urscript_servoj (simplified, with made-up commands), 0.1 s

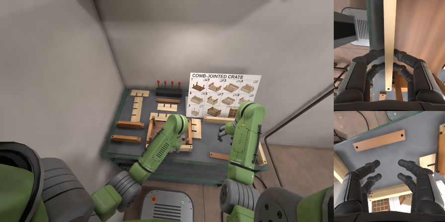R joints 15 -28 71 67 124 143 36, 431 -288 123, 0 0 -100, 28 96 0, 39, tips 18 -28 147, 18 28 147, -18 28 147, -18 -28 147. L joints -34 -17 46 79 127 139 -15, 381 -6 64, -1 1 -100, 100 7 -1, 12, tips 18 13 146, 18 -15 146, -18 -14 146, -18 13 146. Torso joints 842. Base. Head 6 54. Camera 104 6 799, 58 6 -81, 10 -100 0
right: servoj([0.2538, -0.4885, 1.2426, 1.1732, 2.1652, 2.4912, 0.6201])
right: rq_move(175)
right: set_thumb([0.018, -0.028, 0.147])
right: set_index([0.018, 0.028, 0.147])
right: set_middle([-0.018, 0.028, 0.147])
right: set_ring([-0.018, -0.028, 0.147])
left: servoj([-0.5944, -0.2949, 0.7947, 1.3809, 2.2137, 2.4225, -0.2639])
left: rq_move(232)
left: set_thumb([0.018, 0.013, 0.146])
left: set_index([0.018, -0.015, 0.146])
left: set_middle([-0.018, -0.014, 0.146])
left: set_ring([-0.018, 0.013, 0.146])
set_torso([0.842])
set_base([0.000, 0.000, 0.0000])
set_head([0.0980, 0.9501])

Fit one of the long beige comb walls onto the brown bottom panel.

right: servoj([0.2535, -0.4843, 1.2415, 1.1692, 2.1650, 2.4914, 0.6203])
left: servoj([-0.5817, -0.2706, 0.7918, 1.3537, 2.2197, 2.4140, -0.2966])
left: rq_move(255)
left: set_thumb([0.018, -0.009, 0.135])
left: set_index([0.018, 0.018, 0.128])
left: set_middle([-0.018, 0.015, 0.129])
left: set_ring([-0.018, -0.015, 0.131])
